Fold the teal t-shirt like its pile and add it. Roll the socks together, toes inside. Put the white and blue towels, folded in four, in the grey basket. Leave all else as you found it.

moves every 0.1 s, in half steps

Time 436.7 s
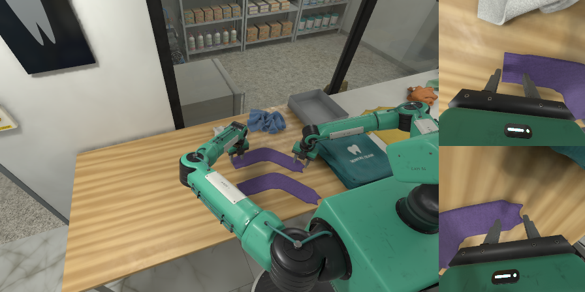C549 R600744431500600500582500443050e686655418 L518744440500600500593500537048e477659362

R499514497 L497514497
R497518497 L497518497
R497518497 L497518497
R499512497 L497512497
R501506498 L499506497
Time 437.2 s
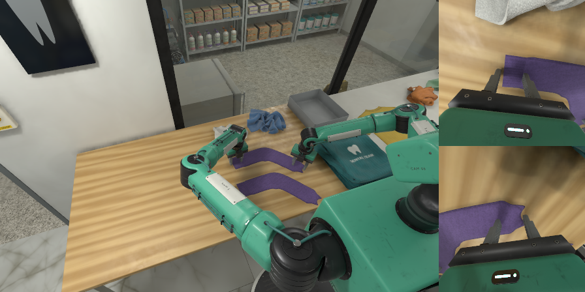C549 R599748431500600500582500443050e685657418 L517748440500600499593500536048e477662362

R503504499 L501504498
R501504498 L501504498
R501504498 L501504498
R501504498 L501506498
R501504498 L501506498
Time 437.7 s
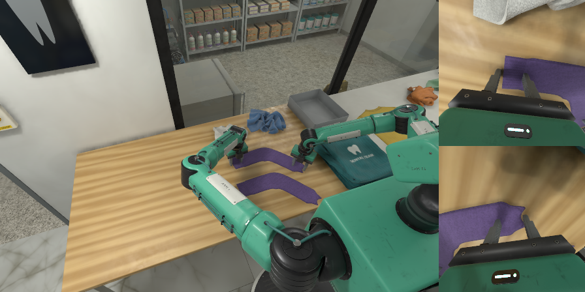C549 R599750431500600500582500443050e684658418 L517750440500600500593500536048e478663362

R501504498 L501506498
R501506498500500500497
R501506498500498500509
hold
R501504498498500499500
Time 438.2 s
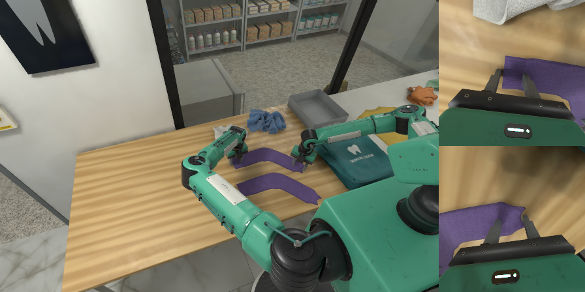C549 R599750431499600501582501443048e684658418 L517750440500600500593500536048e478663362

hold
hold
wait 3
R501506498500500500494 L501504498500500500495
R498504499 L503504499
R498504499499500497496 L503504497499500502495
